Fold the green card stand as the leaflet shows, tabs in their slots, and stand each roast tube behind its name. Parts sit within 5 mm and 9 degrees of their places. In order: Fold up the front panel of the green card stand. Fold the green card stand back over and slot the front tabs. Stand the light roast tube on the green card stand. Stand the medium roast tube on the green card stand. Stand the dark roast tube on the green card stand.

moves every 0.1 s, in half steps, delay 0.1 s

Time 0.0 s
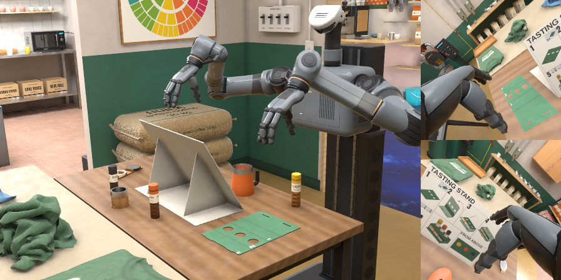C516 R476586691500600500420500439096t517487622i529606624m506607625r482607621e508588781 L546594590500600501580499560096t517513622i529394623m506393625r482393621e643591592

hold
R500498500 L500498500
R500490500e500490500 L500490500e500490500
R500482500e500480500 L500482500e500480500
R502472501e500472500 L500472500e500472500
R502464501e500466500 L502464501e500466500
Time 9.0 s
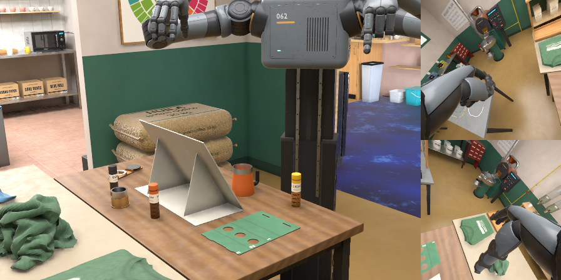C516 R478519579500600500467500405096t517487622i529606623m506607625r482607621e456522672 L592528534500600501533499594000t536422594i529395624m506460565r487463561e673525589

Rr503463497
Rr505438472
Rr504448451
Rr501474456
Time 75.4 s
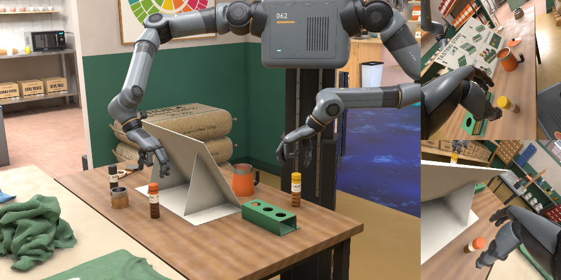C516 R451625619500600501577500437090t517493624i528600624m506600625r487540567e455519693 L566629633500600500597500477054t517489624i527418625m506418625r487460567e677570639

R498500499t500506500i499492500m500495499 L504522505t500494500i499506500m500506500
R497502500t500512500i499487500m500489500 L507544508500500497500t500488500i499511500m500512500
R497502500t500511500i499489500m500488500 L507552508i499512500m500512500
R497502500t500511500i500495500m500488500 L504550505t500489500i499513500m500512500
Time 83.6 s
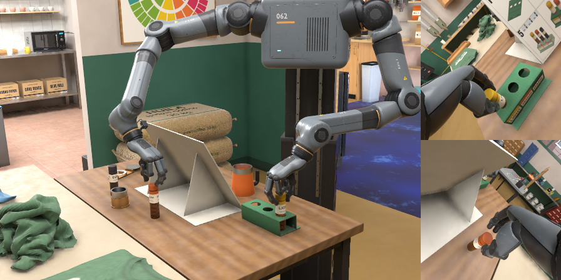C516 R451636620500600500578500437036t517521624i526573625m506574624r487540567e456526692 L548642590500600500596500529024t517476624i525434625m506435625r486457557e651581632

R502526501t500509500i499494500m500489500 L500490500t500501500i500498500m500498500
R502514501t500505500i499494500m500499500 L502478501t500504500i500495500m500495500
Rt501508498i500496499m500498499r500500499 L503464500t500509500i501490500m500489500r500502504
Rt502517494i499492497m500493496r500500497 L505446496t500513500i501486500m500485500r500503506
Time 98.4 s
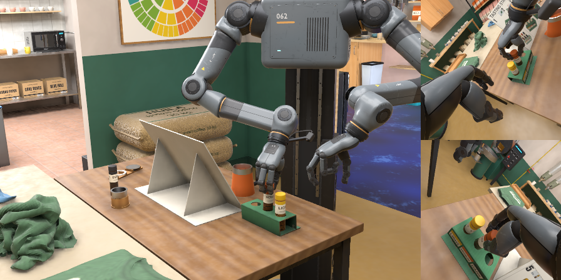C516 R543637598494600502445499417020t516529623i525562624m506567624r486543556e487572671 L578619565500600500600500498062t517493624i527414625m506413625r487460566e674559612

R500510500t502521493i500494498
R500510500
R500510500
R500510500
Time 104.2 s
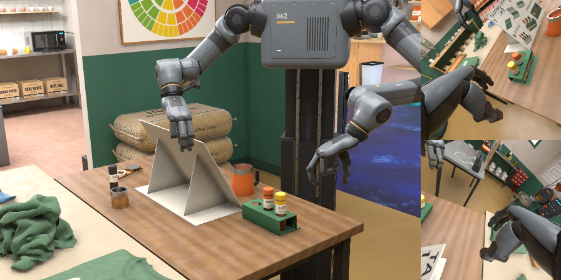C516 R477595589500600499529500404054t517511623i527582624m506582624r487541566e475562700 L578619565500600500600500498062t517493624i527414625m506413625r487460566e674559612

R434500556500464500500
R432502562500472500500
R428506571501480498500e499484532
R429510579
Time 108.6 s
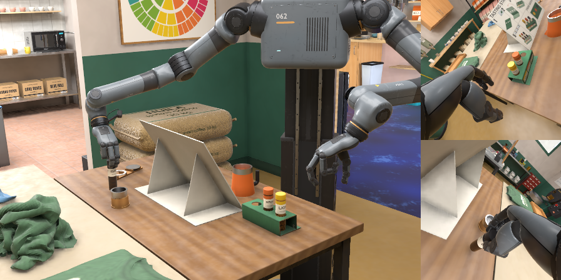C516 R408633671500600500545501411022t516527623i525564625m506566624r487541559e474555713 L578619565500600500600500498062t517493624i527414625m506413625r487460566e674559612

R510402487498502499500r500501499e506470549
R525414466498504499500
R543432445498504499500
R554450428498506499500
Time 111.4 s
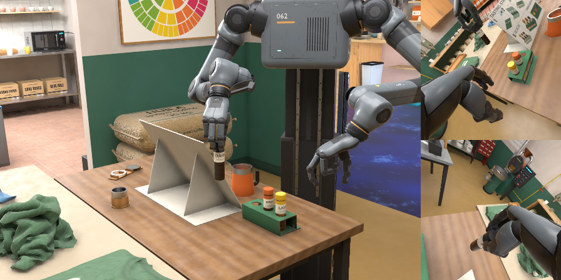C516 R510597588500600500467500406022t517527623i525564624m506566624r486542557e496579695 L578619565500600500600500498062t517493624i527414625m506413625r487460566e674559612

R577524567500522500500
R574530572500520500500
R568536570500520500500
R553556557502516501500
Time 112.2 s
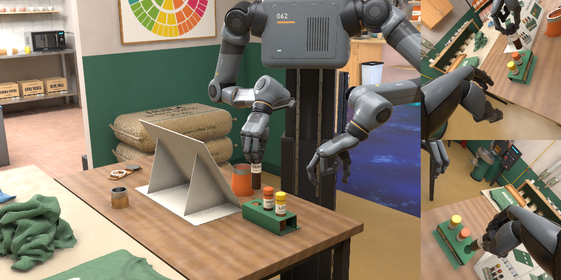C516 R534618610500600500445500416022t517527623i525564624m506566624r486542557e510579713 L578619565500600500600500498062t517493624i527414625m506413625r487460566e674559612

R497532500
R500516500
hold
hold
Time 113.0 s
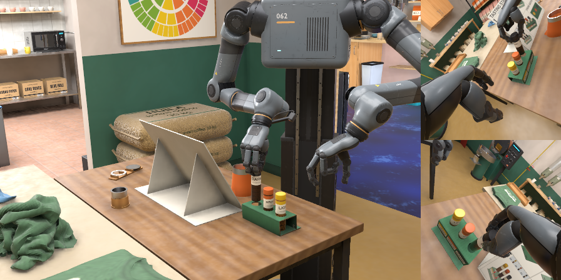C516 R533624610500600500445500416022t517527623i525564624m506566624r486542557e509579713 L578619565500600500600500498062t517493624i527414625m506413625r487460566e674559612

R503506502
R504508501
R503508500
R500508500
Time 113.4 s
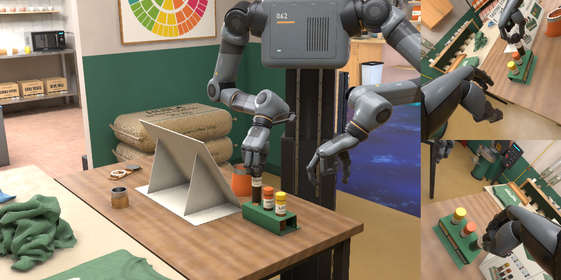C516 R534626610500600500445500417022t517527623i525564624m506566624r486542557e510579713 L578619565500600500600500498062t517493624i527414625m506413625r487460566e674559612

R500510500
R500510500
R500508500
R500508500
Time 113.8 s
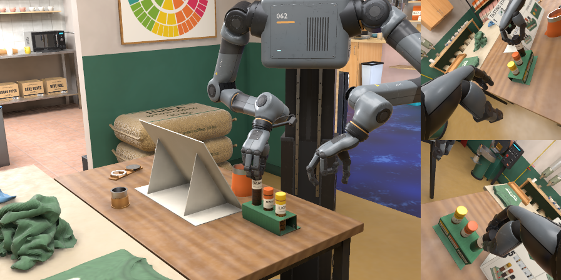C516 R534628610500600500445500416022t517527623i525564624m506566624r486542557e510579713 L578619565500600500600500498062t517493624i527414625m506413625r487460566e674559612

R499510502
R500510500
R500510500
R500508500
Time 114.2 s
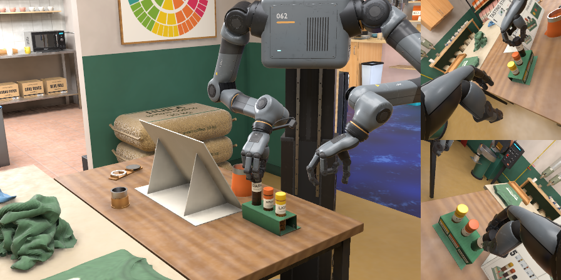C516 R534630610500600500445500416022t517527623i525564624m506566624r486542557e510579713 L578619565500600500600500498062t517493624i527414625m506413625r487460566e674559612

R502510501
R502510501
R500510500
R500510500
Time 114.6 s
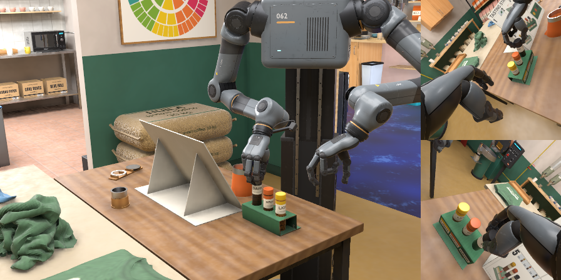C516 R534633610500600500445500416022t517527623i525564624m506566624r486542557e510579713 L578619565500600500600500498062t517493624i527414625m506413625r487460566e674559612

R500510500
R499512502
R499512502
R500510500
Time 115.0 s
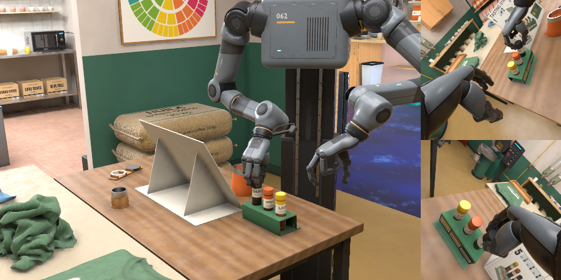C516 R534635610500600500445500416022t517527623i525564624m506566624r486542557e510579713 L578619565500600500600500498062t517493624i527414625m506413625r487460566e674559612

R500510500t501524492m500486494
R500510500
R500510500
R500510500
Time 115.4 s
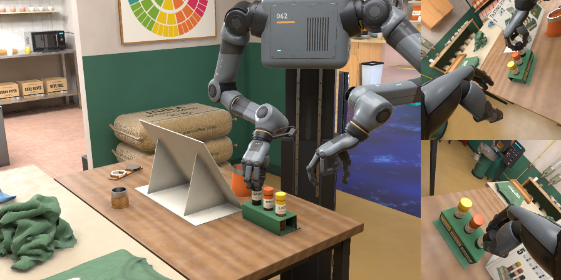C516 R534637610500600500445500416022t516527623i525564624m506566624r486542557e510579713 L578619565500600500600500498062t517493624i527414625m506413625r487460566e674559612

R502510501
R502512501
R499512502
R499510502
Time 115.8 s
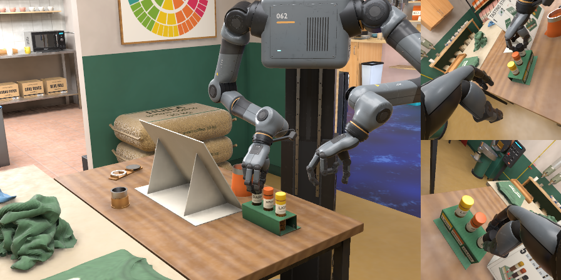C516 R534640610500600500445500416021t516527623i525563624m506566624r486542557e511580712 L578619565500600500600500498062t517493624i527414625m506413625r487460566e674559612

R499512502
R500498500
R500496500
hold
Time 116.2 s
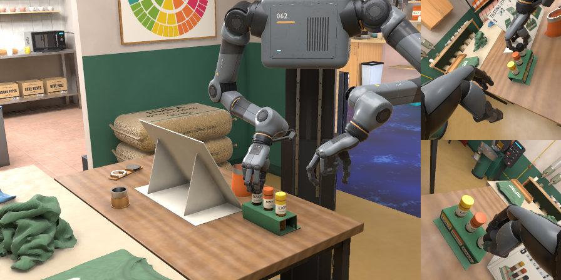C516 R534640610500600500445500416021t515527623i525562624m506565624r486542557e511580712 L578619565500600500600500498062t517493624i527414625m506413625r487460566e674559612

hold
Rt504524492i499490497m500487495
hold
Rt502512497i500495499m500493498
Rt499500500i500499500m500499500
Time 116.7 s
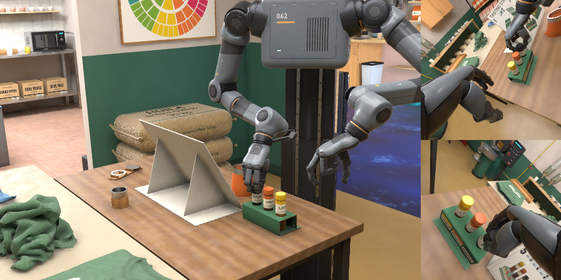C516 R534640610500600500445500416020t516527623i525563624m506566624r486542557e511580712 L578619565500600500600500498062t517493624i527414625m506413625r487460566e674559612

R500498500t499499500i500500499m500501500
Rt499499500i500501500
Rt500499500i500502500m500502500
Rt500498500i500503500m500502500
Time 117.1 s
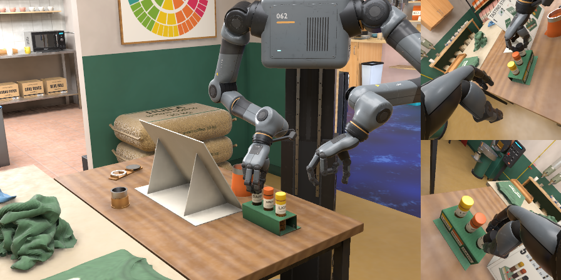C516 R534640610500600500445500416025t515524623i525564624m506568625r486542557e511580712 L578619565500600500600500498062t517493624i527414625m506413625r487460566e674559612

Rt501492500i501510500m500509500r500499504
Rt501488500i501515501m500514500r500499505
Rt501486500i502518500m500516500r500499505
Rt501490500i501512500m500510500r500499505
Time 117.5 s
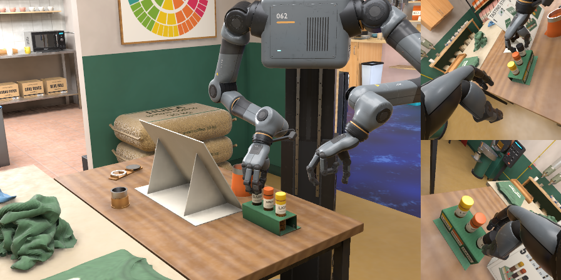C516 R534640610500600500445500416047t516515624i526577625m506579625r487541561e511580712 L578619565500600500600500498062t517493624i527414625m506413625r487460566e674559612

Rr500499505
hold
hold
hold
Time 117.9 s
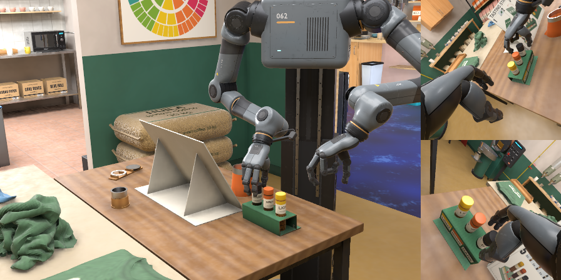C516 R534640610500600500445500416062t517507624i527586625m506586625r487540566e511580712 L578619565500600500600500498062t517493624i527414625m506413625r487460566e674559612

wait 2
R500496500
R500494500
R500488500
R500478500
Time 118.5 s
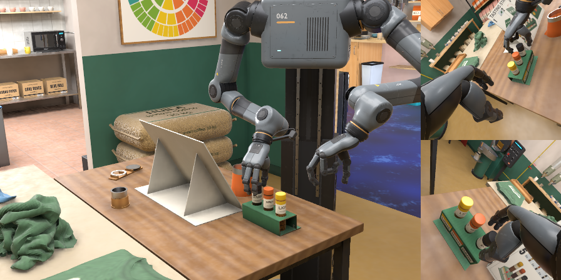C516 R534639610500600500445500416062t517507624i527586625m506586625r487540567e511580713 L578619565500600500600500498062t517493624i527414625m506413625r487460566e674559612

R500462500
R502446501
R504438508
R511434518e500494513
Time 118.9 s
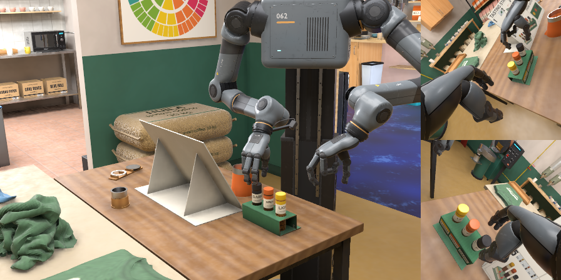C516 R534627610500600500445500417062t517507624i527586625m506586625r487540567e511579714 L578619565500600500600500498062t517493624i527414625m506413625r487460566e674559612

R517440525e501494516
R518454526e505494516
R515468524e506496515
R512476517
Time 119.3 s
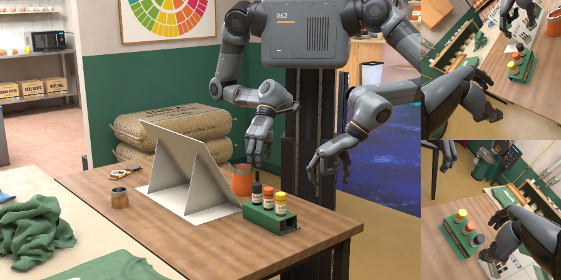C516 R538617615500600500445500416062t517507624i527586625m506586625r487540567e512578717 L578619565500600500600500498062t517493624i527414625m506413625r487460566e674559612

R507486510500500500500
hold
hold
hold
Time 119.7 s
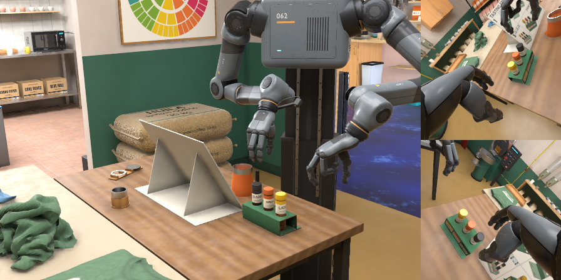C516 R539615617500600500445500417062t517507624i527586625m506586625r487540567e512577719 L578619565500600500600500498062t517493624i527414625m506413625r487460566e674559612

hold
hold
hold
hold
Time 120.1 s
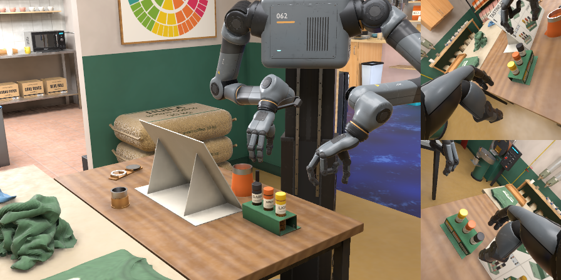C516 R539615617500600500445500417062t517507624i527586625m506586625r487540567e512577719 L578619565500600500600500498062t517493624i527414625m506413625r487460566e674559612

hold
hold
hold
hold
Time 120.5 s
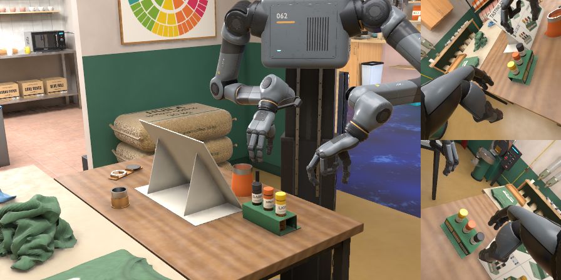C516 R539615617500600500445500417062t517507624i527586625m506586625r487540567e512577719 L578619565500600500600500498062t517493624i527414625m506413625r487460566e674559612

done
